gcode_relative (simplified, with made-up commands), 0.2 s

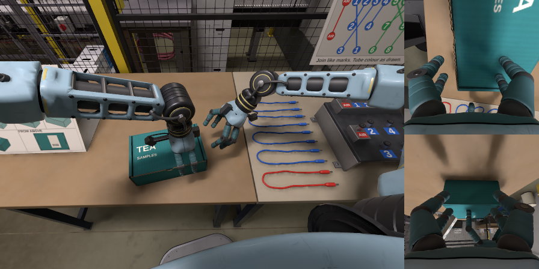R 438 -155 96, 1 59 -81, -100 1 0, 73, tips 19 -45 131, 19 45 131, -19 45 131, -19 -45 131. L 393 -42 88, 1 0 -100, 100 -1 1, 94, tips 19 55 131, 19 -56 131, -19 -55 131, -19 55 131. Base. Camera 122 -22 566, 56 -16 -81, -28 -96 0

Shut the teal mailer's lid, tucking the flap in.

T1 G91 G1 X-0.5 Y-1.3 Z0.4 A-0.2 B0.1 C-0.3 S73.5
T2 G91 G1 X-0.4 Y0.1 Z1.6 A0.0 B0.0 C0.0 S95.5
T2 M100 (thumb) 0.0 1.6 -0.2
T2 M100 (index) 0.0 -1.3 -0.4
T2 M100 (middle) 0.0 -1.7 -0.3
T2 M100 (ring) 0.0 2.8 -0.2
